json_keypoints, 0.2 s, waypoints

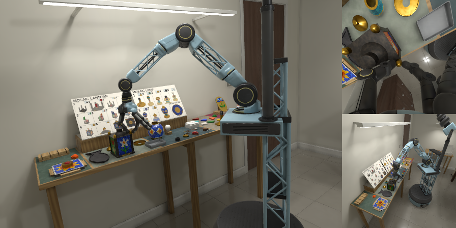R 719 259 153, 2 0 -100, -93 -38 -1, 15, tips 0 -21 176, 30 122 160, 0 17 178, -30 120 161. Base. Camera -53 1395 502, 39 -90 -20, -92 -38 -9
{"arm": {"points": [717.3, 259.0, 272.7, 735.2, 265.8, 153.0, 703.1, 252.7, 152.5], "thumb": [0.0, -20.6, 176.1], "index": [30.3, 122.0, 159.5], "middle": [0.0, 17.5, 178.0], "ring": [-30.3, 120.4, 160.8]}, "base": [0.0, 0.0, 0.000]}

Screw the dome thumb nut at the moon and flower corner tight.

{"arm": {"points": [717.5, 259.3, 271.8, 729.1, 262.0, 151.9, 709.7, 256.6, 151.6], "thumb": [0.0, -15.6, 174.2], "index": [30.3, 115.2, 164.7], "middle": [0.0, 11.4, 175.3], "ring": [-30.3, 115.8, 164.4]}}
